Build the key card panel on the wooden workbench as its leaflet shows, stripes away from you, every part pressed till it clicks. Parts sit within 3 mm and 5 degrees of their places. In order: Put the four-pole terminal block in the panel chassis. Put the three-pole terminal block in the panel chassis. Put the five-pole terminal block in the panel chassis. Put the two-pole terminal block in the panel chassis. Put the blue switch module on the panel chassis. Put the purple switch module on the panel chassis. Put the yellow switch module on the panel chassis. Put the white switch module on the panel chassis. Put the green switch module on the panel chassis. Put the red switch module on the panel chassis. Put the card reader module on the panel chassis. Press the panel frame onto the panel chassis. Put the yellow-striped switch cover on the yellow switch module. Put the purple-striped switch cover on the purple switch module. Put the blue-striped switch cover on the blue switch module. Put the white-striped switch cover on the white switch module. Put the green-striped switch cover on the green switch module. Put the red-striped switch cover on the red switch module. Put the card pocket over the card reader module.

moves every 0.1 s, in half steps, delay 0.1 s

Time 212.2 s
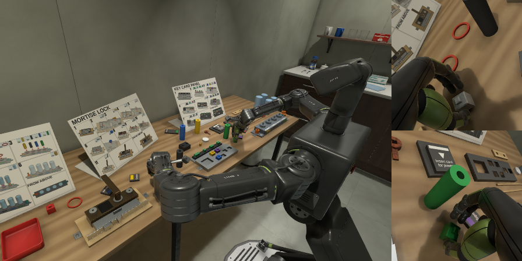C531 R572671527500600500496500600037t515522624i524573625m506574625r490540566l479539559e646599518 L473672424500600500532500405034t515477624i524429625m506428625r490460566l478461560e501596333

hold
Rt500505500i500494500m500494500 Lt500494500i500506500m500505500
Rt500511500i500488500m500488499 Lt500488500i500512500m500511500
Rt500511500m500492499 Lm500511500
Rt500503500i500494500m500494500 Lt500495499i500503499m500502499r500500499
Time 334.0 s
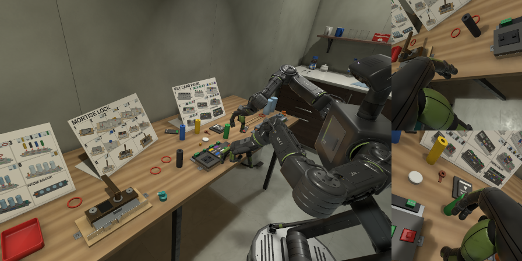C531 R570644513501600500438501579053t515513624i524581626m506581625r490540566l479539559e637574547 L553638421500600500597500476096t515511623i524395624m506394625r490460566l479461560e580591338

R531480545500438500500
R530482545500440500500
R527482542500444502500
R526484536500450502500
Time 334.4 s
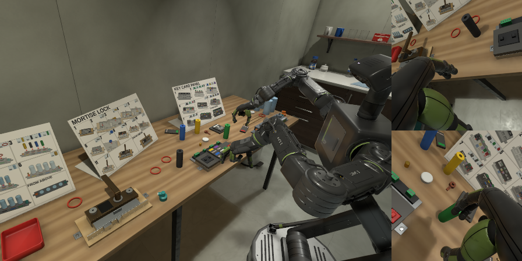C531 R576640523500600500410500543053t515513624i524581626m506581625r490540566l479539559e660582558 L553638421500600500597500476096t515511623i524395624m506394625r490460566l479461560e580591338

R520486527500462500500
R512490518500474500500
R506494509500486500500
hold
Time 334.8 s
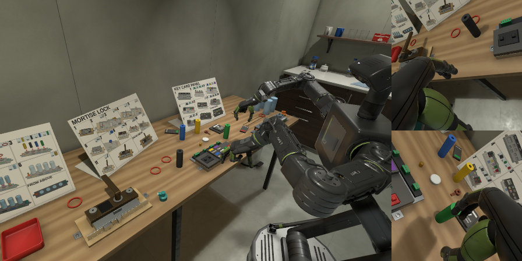C531 R579638528500600500403500523053t515513624i524581626m506581625r490540566l479539559e670586561 L553638421500600500597500476096t515511623i524395624m506394625r490460566l479461560e580591338

hold
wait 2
R504498497 L502498498
R503498495 L501498496
hold
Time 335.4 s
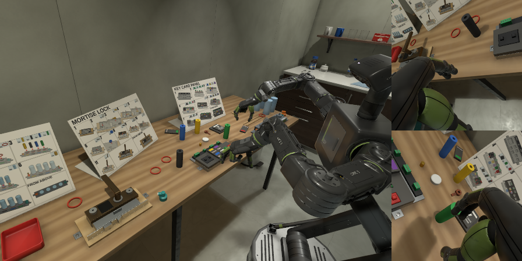C531 R579638528500600500403500523053t515513624i524581626m506581625r490540566l479539559e670586561 L553638421500600500597500476096t515511623i524395624m506394625r490460566l479461560e580591338

hold
hold
R502498498 B501501498
B504503492
B508506483
